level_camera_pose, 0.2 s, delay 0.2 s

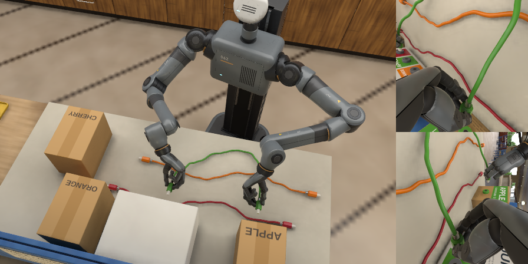R -105 1266 555, -23 71 -66, 97 10 -22, 14, tips 16 30 124, 25 62 125, 6 60 125, -13 42 57. L 236 1273 483, 22 65 -73, 87 -47 -15, 14, tips 16 -30 124, 25 -62 126, 6 -60 125, -13 -42 57. Base. Camera 1359, 0 84 54, 100 0 0
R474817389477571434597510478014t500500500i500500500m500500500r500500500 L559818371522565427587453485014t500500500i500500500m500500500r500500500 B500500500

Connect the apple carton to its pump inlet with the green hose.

R474821387480571432598511483000t507529489i499483493m500484491r500500499 L558823369518564426585452480000t506471489i499518493m500516491r500499500
